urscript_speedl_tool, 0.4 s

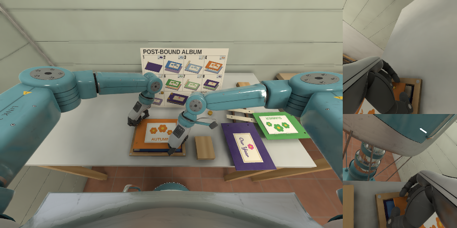R 28 491 175, 4 100 1, -72 3 -70, 17, tips 17 23 106, 18 66 108, 6 44 68. L -155 496 306, 4 100 1, 72 -3 70, 16, tips 18 -24 106, 17 -67 107, 6 -44 67. Base. Head 0 54. Camera 1362, 0 81 58, 100 0 0

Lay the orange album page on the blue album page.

speedl(in_tool([0.002, 0.004, 0.003, 0.00, 0.00, 0.00]), a=5) # right
rq_move(218) # right
set_thumb([0.000, 0.000, 0.000]) # right
set_index([0.000, 0.000, 0.000]) # right
set_middle([0.000, 0.000, 0.000]) # right
speedl(in_tool([-0.001, -0.005, 0.003, 0.00, 0.00, 0.00]), a=5) # left
rq_move(220) # left
set_thumb([0.000, 0.000, 0.000]) # left
set_index([0.000, 0.000, 0.000]) # left
set_middle([0.000, 0.000, 0.000]) # left
set_base([0.000, 0.000, 0.000])
set_head([0.00, 0.00])
